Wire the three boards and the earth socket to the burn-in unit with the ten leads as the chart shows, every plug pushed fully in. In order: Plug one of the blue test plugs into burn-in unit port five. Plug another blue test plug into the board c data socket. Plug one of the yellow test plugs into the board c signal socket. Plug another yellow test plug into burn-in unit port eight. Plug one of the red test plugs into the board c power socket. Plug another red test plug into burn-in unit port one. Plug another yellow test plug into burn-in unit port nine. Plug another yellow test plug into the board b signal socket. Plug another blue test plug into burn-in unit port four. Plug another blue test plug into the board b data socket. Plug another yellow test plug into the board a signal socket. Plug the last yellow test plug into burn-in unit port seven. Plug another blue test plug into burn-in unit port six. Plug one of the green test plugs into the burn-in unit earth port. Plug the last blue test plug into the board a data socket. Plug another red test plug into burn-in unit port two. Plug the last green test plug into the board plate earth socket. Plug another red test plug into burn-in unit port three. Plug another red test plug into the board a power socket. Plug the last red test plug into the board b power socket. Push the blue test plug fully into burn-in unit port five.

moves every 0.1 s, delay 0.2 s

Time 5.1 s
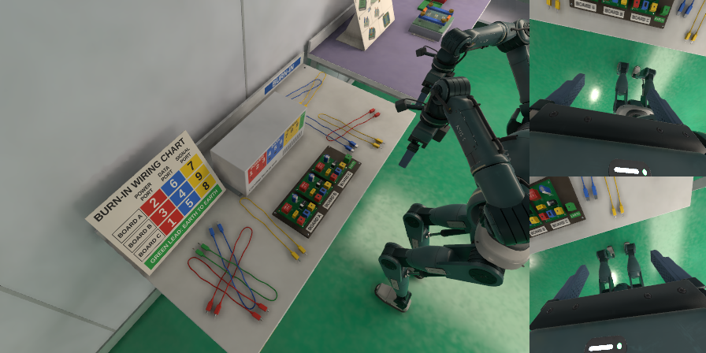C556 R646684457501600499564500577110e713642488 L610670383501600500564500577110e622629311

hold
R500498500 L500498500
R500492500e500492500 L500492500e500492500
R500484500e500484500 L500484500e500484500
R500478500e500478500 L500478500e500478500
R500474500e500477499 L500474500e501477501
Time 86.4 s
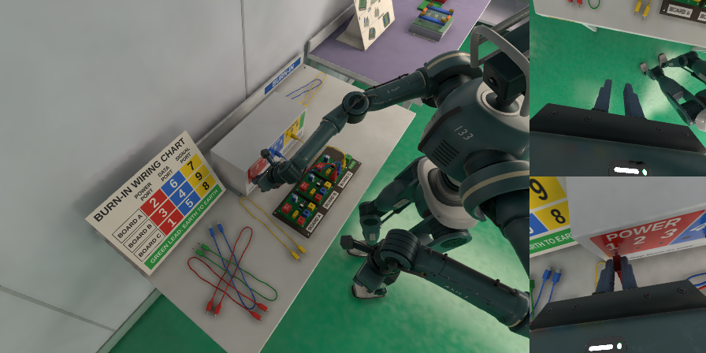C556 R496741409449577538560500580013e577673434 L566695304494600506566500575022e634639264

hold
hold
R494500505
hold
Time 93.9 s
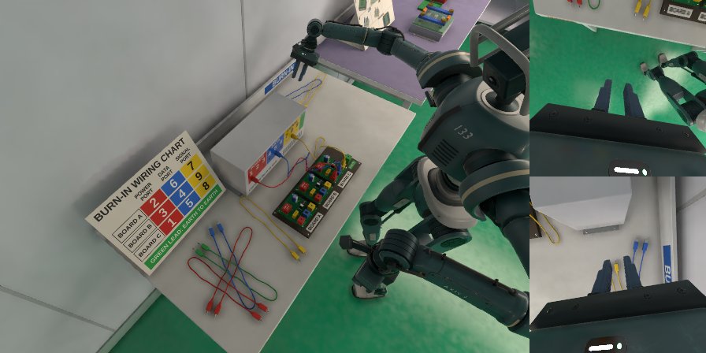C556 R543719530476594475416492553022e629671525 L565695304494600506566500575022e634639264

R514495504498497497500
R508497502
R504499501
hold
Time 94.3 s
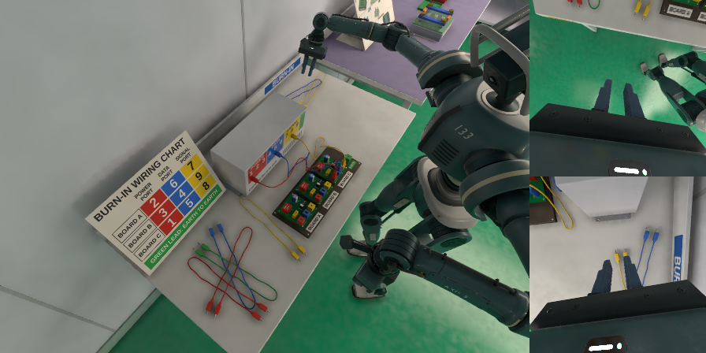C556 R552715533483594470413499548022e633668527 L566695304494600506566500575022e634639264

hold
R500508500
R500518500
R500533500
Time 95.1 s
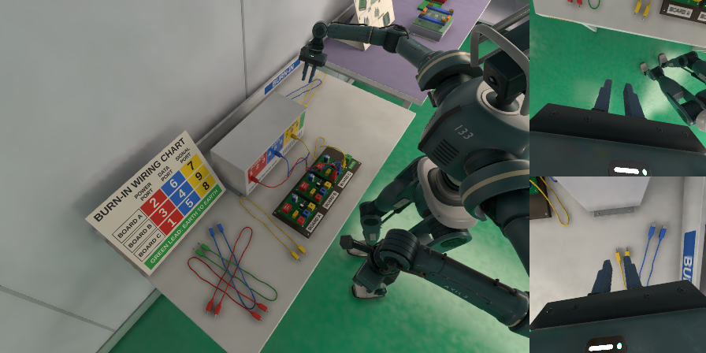C556 R553727533483594470412500548022e633671527 L566695304494600506566500575022e634638264

R500538500
R500526500
R500516500
R500507500
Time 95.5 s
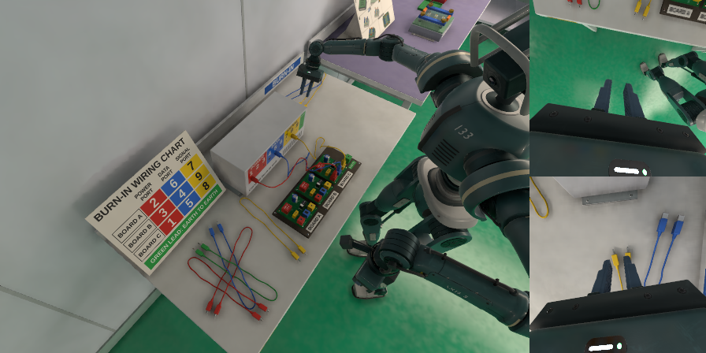C556 R553745533483594470412500548022e630679524 L566695304494600506566500575022e634639264

hold
hold
hold
hold
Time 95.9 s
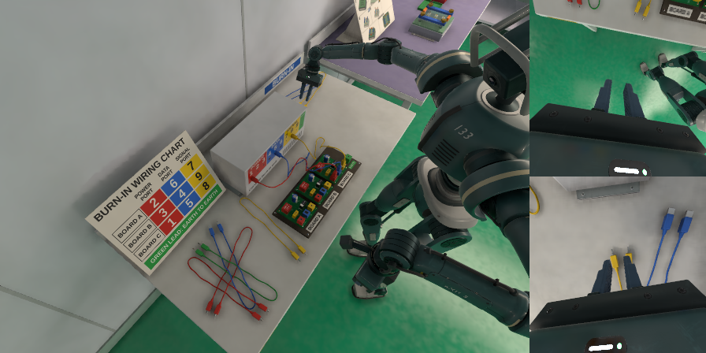C556 R553751533483594470412500548022e630681523 L566695304494600506566500575022e634639264

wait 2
R503505499500499499500
R506512498
R507519497500499500500
R505521498500499500500
R503519499
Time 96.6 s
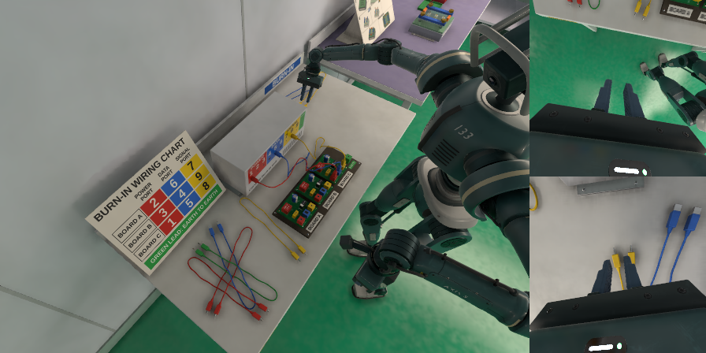C556 R555755533484594470412500547022e630681523 L566695304494600506566500575022e634639264

R500516500
R500511500
R500507499
hold
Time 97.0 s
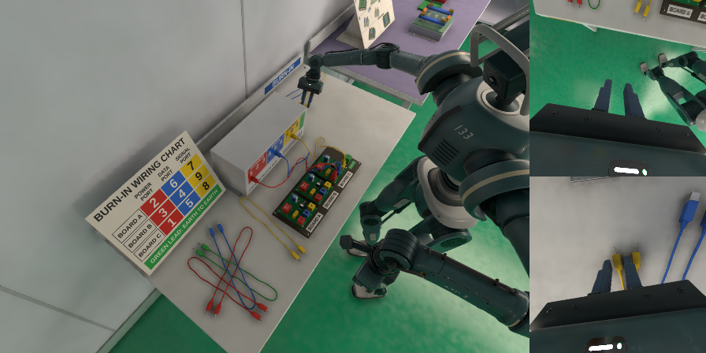C556 R556762532485594470412501547022e629685521 L566695304494600506566500575022e634638264

hold
R500500501500500500478
hold
hold
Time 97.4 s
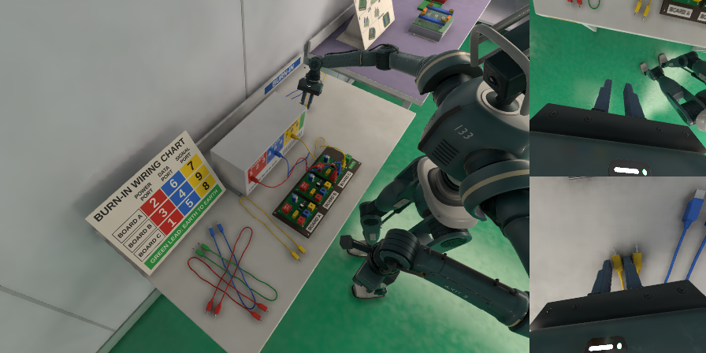C556 R556763532485594470412500547022e629686521 L566695304494600506566500575022e634638264

hold
hold
hold
R500490499
R500478499
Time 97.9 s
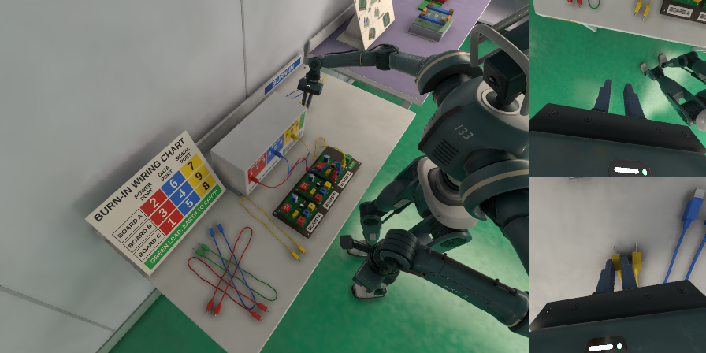C556 R556763532485594470412500547013e629686521 L566695304494600506566500575022e634638264

R501460498500502500500
R500446495500504500500
R500438491501508500500
R500437486501511499500
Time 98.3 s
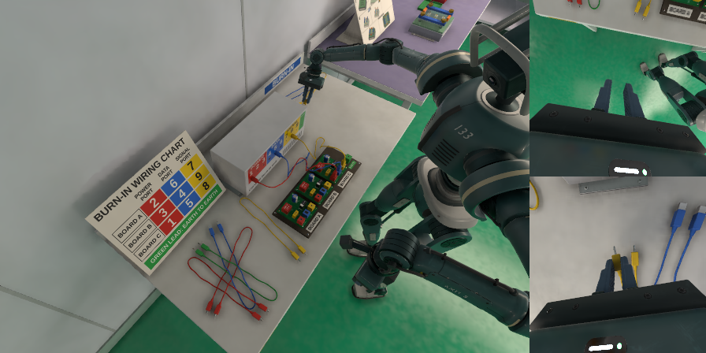C556 R556754532484594470412500548013e632681523 L566695304494600506566500575022e634639264

R500439479502515498500
R500444473503520497500
R500455464504526495500
R500467458504530493500
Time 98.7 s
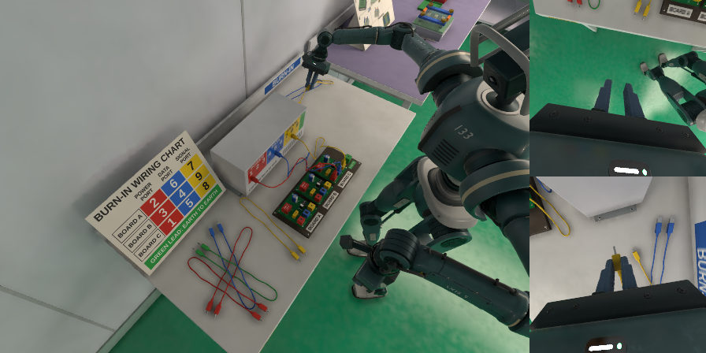C556 R556725524480595477423499564013e640668528 L566695304494600506566500575022e634638264

R499480453504533492500e485508497
R499490450503534493500e477515494
R499496447501535496500e474517492
R500500447500535500500
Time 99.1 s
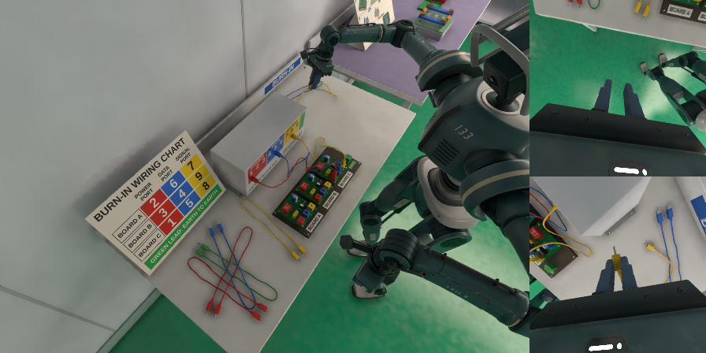C556 R556713509482598490452500588013e639665529 L566695304494600506566500575022e634638264

R500503447499535504500
R500507448499535507500
R499515451500534509500
R499526455502533509500
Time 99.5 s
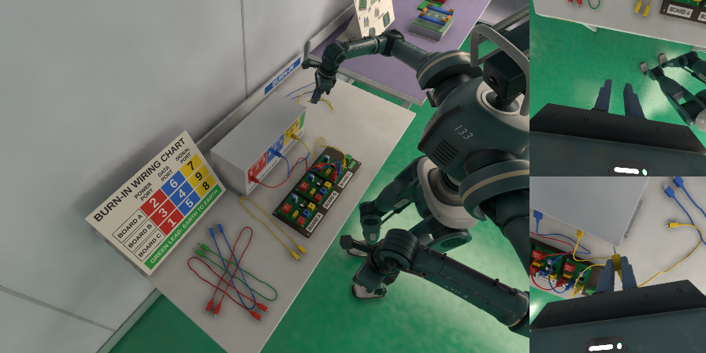C556 R556713486481598501501499600013e628673525 L566695304494600506566500575022e634639264

R497540464502529506500
R494549474501524504500
R488548489501516503500
R485541501500510502500
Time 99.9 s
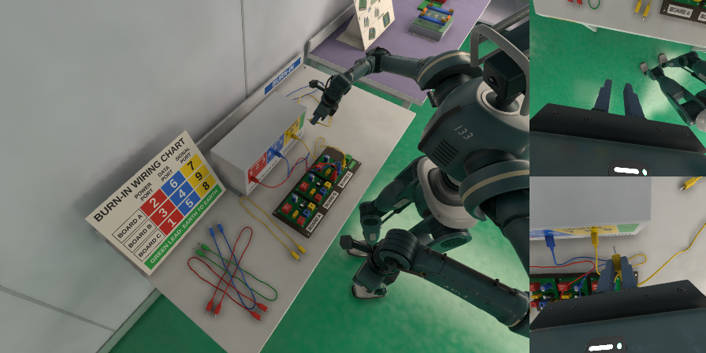C556 R555724468473595514546499589013e617686516 L566695304494600506566500575022e634639264

R487528507
R491515507
R495506504500500500500
hold
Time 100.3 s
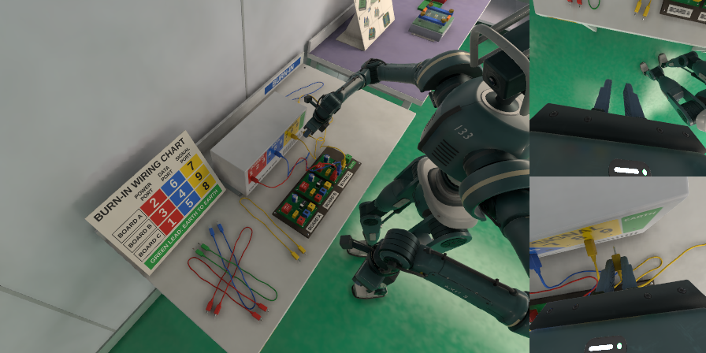C556 R549741466473594520560500580013e615694510 L566695304494600506566500575022e634639264

hold
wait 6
R499500501
R497499501
R495499502
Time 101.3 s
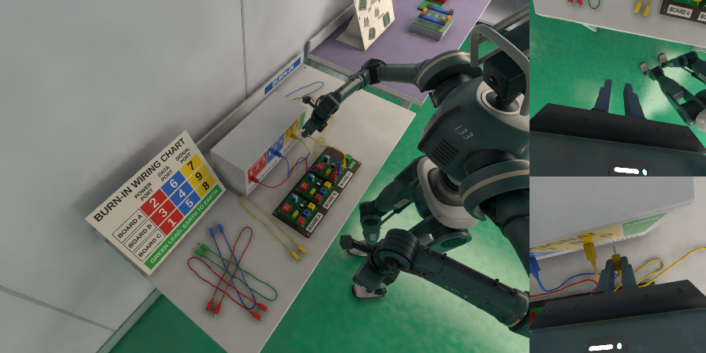C556 R548742467473594520560500580013e615695510 L566695304494600506566500575022e634639264

R495499502
R495499503
R496499503
R496500503
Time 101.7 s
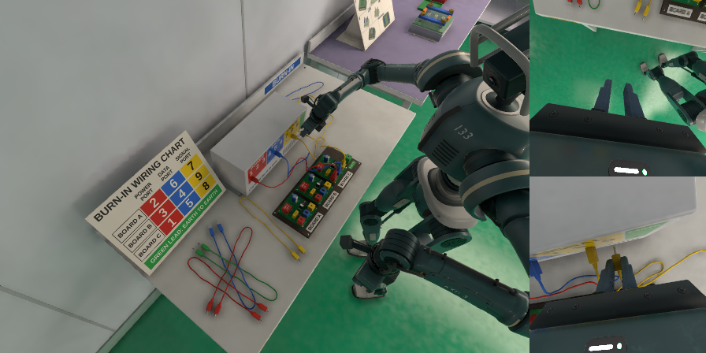C556 R547742468473594520560500580013e614694509 L566695304494600506566500575022e634639264

R496500503
R495500503
R495500504
R494501504
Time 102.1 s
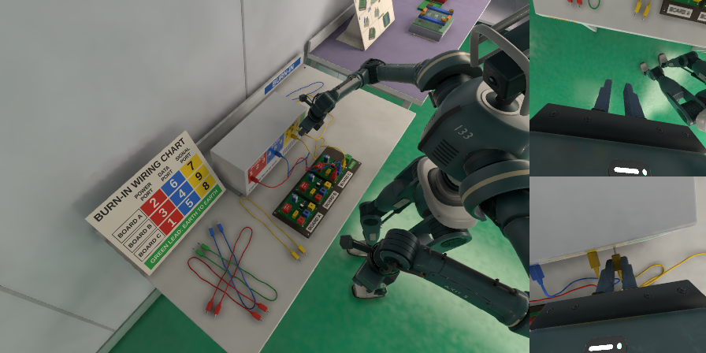C556 R545742469474594520560500580013e614694509 L566695304494600506566500575022e634639264

R493501505501501501500
R493500505
R493500505501500502500
R491500506
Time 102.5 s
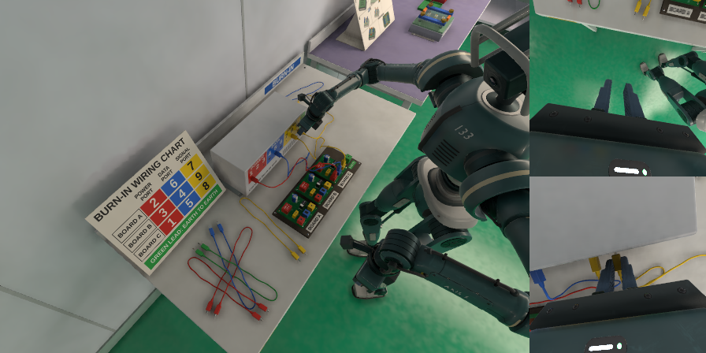C556 R544742470474594520560500580013e613694509 L566695304494600506566500575022e634639264

R490500507
R490500507
R493500505
Re499496502
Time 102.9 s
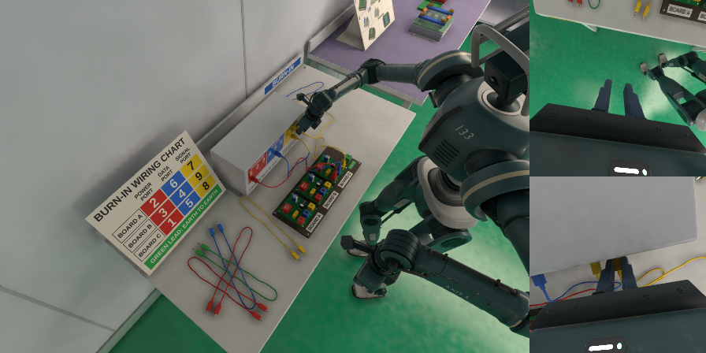C556 R543742471474594520560500580013e613694509 L566695304494600506566500575022e634639264

hold
hold
R496500503
R499500501501500502510
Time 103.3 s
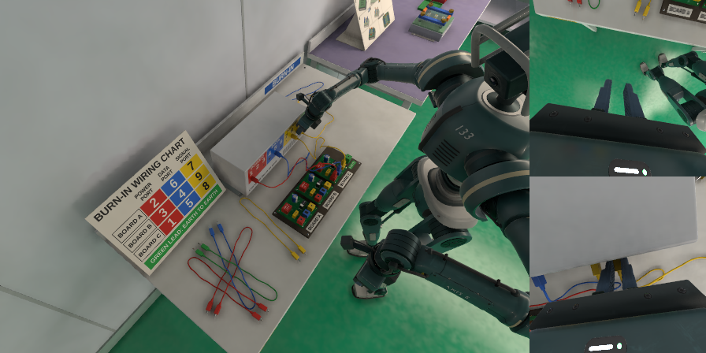C556 R543742471474594520560500580013e613693509 L566695304494600506566500575022e634639264

R500500500501500501509
hold
hold
R501499499
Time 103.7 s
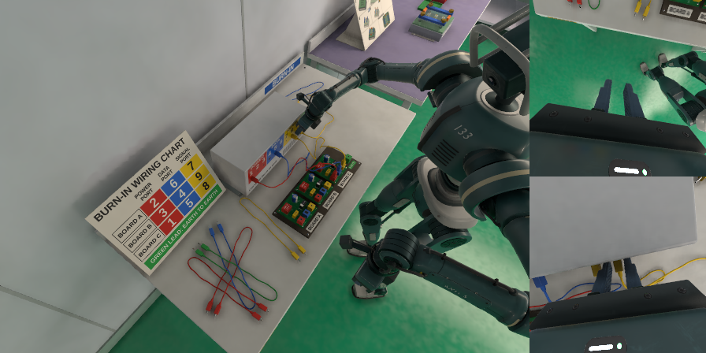C556 R542742471473594521560500580022e613693509 L565695304494600506566500575022e634639264

R501493499
R503485498
R504472497
R506462496
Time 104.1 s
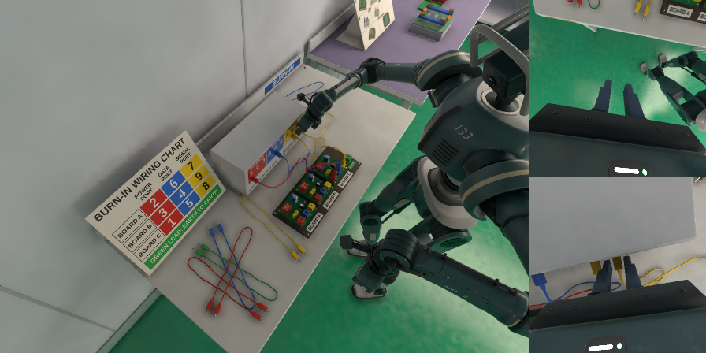C556 R543741471473594521560500580022e613693509 L566695304494600506566500575022e634639264

R506455496
R505455496
R503459498e490483502
R502466498500500500500e491478504
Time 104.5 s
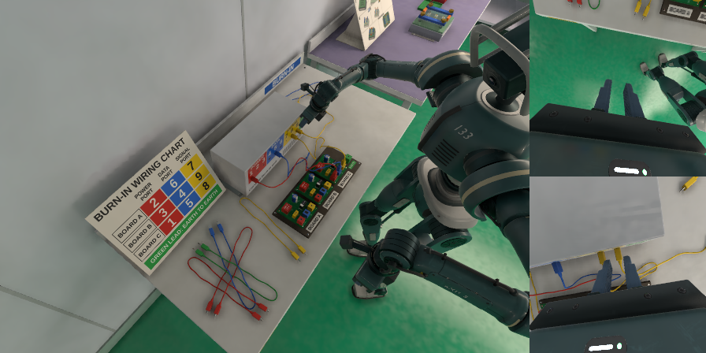C556 R545728469472594521560500580022e611689510 L566695304494600506566500575022e634639264

R501477500e493480504
R500487500e496487503
R500494500e498493501
hold
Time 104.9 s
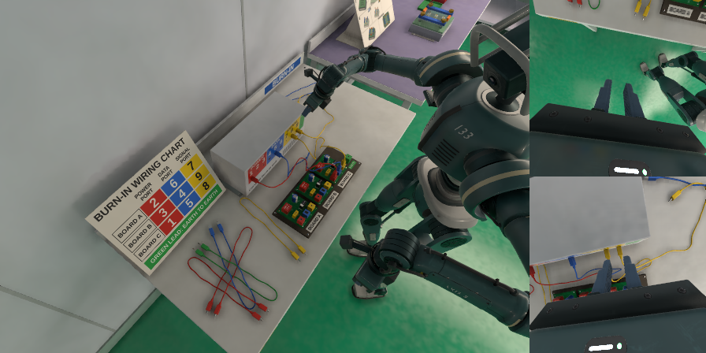C556 R546711468472594521560500580022e607681512 L566695304494600506566500575022e634638264

hold
hold
R500503500e500503500 L500502500e500503500
R500509500e500509500 L500509500e500510500
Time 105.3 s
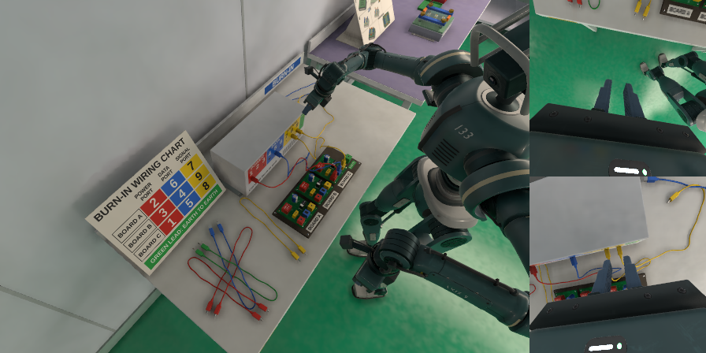C556 R546710468472594521560500580022e607679512 L566695304494600506566500575022e634638264

R500517500e500517500 L500517500e500517500
R500523500e500522500 L500524500e500521500
R499526500e501524500 L500526500e500523500
R500525500e501522500 L500524500e500522500
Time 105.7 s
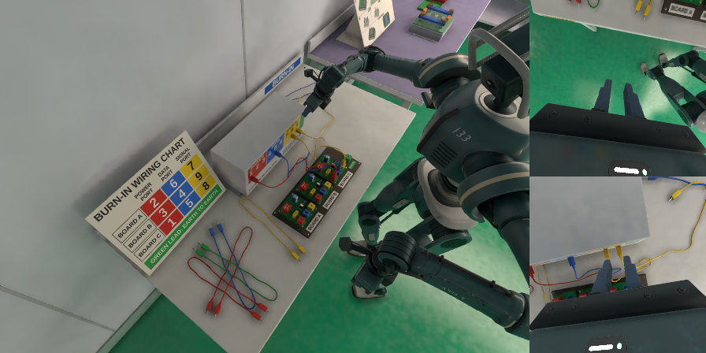C556 R546714468472594521560500580022e607683512 L566699304494600506566500575022e634642264

R500520500e500520500 L500520500e500521500
R500512500e498517500 L500513500e500518500
hold
hold
